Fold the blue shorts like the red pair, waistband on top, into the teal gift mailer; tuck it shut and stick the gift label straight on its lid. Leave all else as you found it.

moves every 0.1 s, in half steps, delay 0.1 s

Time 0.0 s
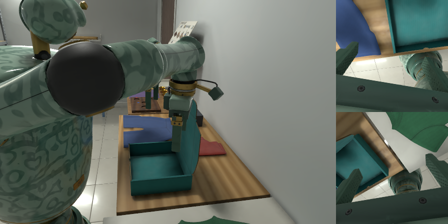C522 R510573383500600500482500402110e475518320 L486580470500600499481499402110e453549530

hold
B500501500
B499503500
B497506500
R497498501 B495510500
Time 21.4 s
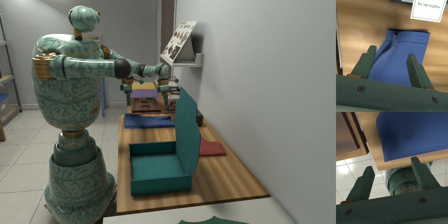C522 R442616572500600506518506402064e448549498 L501619571517598486506485401053e457579642

R509482447497502497503 L501500492505528504500
R508482443497504497500 L500500489505528504500
R510480439497504497503 L500500489505530504500
R511480437497504497500 L501500492507532505500
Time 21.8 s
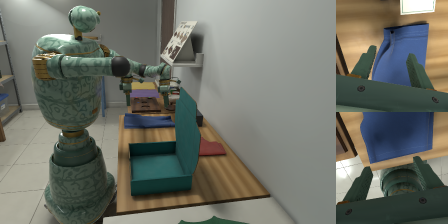C522 R444613561503600504517504401071e449545488 L501619569512598487486488402053e459579639

R509480437497502497503e492484447 L500500489507532505500
R508482438497502497500e490488446 L500500489506532502500
R509482437497504497503 L500500489505532504497
R510484439497504497500 L501500492505532504500
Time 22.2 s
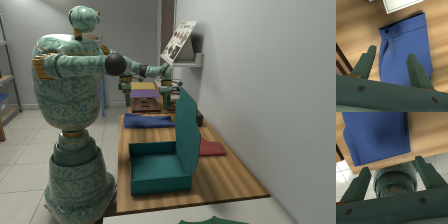C522 R447608547506600503515502401077e447541475 L502619567506599489463492408053e461579634

R509486441497502497503 L501500492504530502500e504506480
R507488440497502497500 L500500494504528502500
R505488440500502496503 L500502494504526502500
R506486433500504496500 L499504493504524500500
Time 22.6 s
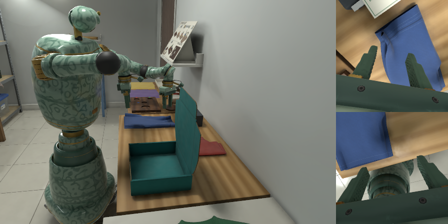C522 R448606536509600501513500401083e443537462 L502619565502600491444494417050e462579630

R506486427500504496503 L500504494503522499500
R507488421500504496500 L500504494503524499500
R506488418500504496503 L499506493503526499500
R504486415499504493500 L499510493503526499500
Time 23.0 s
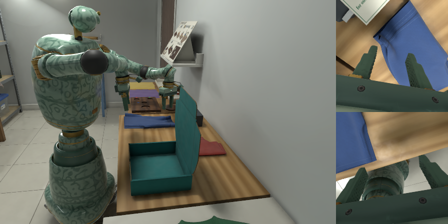C522 R450603518513599502510500400089e434535447 L502620564500600494428496431050e463580627

R503486413499504493503 L500512496504526502497
R501488414500504496500 L500512496504526502500
R503488415500504496503 L500512494503528499500
R502488416498504495500 L500514496503526499500
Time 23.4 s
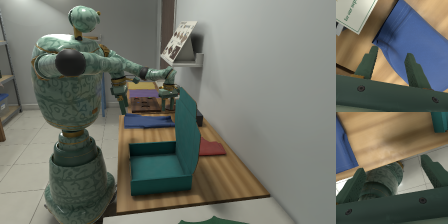C522 R451600502517598501507500400095e419533431 L502623563499600496417497444047e463581624

R500490420498504495503 L500512496503524499500
R501490425500504496500 L500512496503522499500
R502490427500504494503 L500512496501522498500
R501492434 L500512496501520498500e494516489
